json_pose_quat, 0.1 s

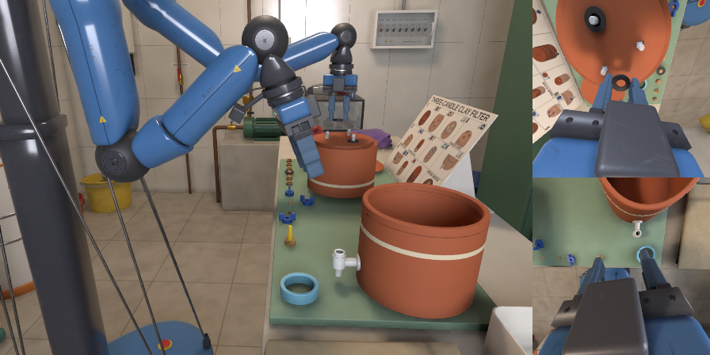R 427 -302 1027, 34 -7 -94, -9 -100 4, 62. L 664 127 1030, 0 0 -100, -86 51 0, 31. Base. Camera 216 -897 1223, 20 92 -33, 98 -22 -1
{"right": {"position": [0.427, -0.302, 1.027], "rotation": [0.027, 0.983, -0.041, 0.175], "gripper": 0.062}, "left": {"position": [0.664, 0.127, 1.030], "rotation": [0.001, 0.497, -0.868, -0.001], "gripper": 0.031}, "base": [0.000, 0.000, 0.000]}

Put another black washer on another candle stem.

{"right": {"position": [0.426, -0.301, 1.027]}, "left": {"position": [0.687, 0.114, 1.024], "rotation": [0.001, 0.498, -0.867, 0.002], "gripper": 0.028}}
